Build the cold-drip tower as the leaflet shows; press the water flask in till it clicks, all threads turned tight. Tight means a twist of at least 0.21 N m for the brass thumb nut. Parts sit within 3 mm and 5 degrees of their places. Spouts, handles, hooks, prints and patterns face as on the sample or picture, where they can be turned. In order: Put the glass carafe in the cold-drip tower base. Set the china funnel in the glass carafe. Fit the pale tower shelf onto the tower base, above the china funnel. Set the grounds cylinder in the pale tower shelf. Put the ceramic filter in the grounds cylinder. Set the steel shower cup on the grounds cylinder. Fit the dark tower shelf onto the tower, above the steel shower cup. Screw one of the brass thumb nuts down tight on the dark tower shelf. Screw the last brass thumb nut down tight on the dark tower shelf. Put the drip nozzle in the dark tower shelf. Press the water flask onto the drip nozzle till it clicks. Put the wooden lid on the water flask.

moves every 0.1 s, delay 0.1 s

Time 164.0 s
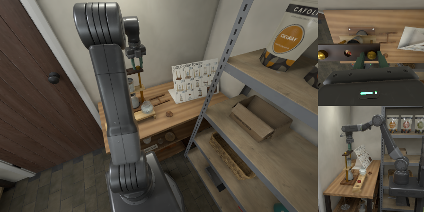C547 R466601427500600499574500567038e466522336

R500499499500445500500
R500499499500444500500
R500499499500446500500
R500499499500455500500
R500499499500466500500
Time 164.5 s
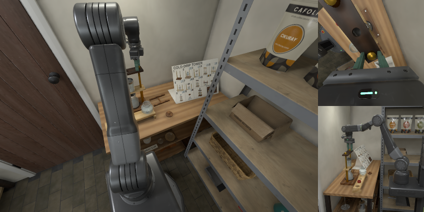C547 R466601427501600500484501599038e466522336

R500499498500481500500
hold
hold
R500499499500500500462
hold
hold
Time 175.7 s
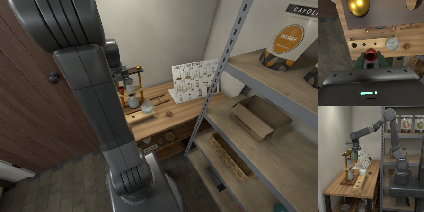C547 R446608391499600501590500543035e464510309

R510451524
R508455528
R507461533
R503474538
R499488540500500500500
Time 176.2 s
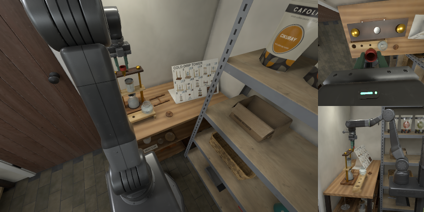C547 R450584406500600500590500543035e464513318

R497502533
R498509522
R499507510
hold
hold
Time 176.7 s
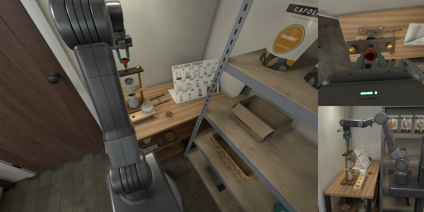C547 R449586419500600500590500543035e461517327

hold
hold
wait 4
R500505499
R499511499
R499515499
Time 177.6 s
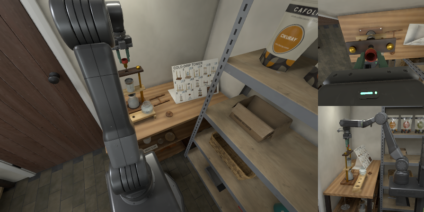C547 R449587419500600500590500543035e461517328

R500515499
R501519499
R501522498
R500519498
R500512499
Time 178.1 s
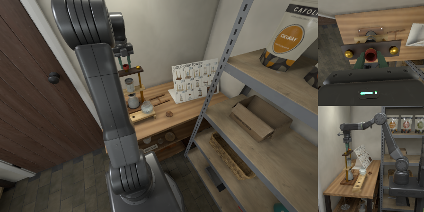C547 R449598419500600500590500543035e461518329

R500506499
hold
hold
R500500499500500499519
hold
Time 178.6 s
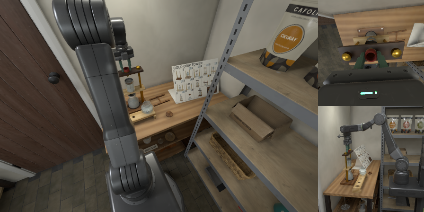C547 R449600419500600500590500543035e460518330

hold
hold
hold
hold
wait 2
R500488499500501501500
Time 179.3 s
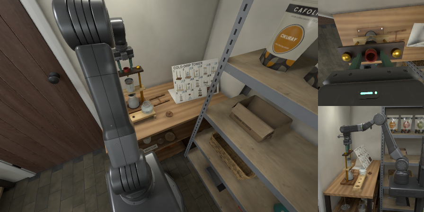C547 R449600419500600500590500543054e460519330

R501478498
R504475493
R508481486
R516496477
R523512471499500500520
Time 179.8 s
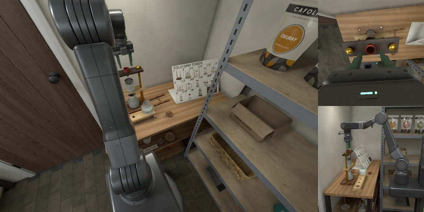C547 R452592415499600500591500542054e463515323

R527528471
R527539474
R526546478
R524548481
R523549484
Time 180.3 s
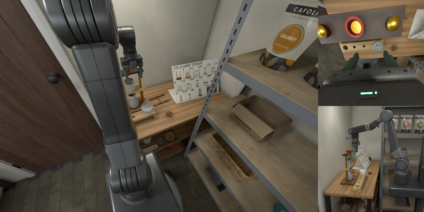C547 R465610402499600499591501542074e468513319

R522550486
R521550487
R519546488
R515536490
R510525492
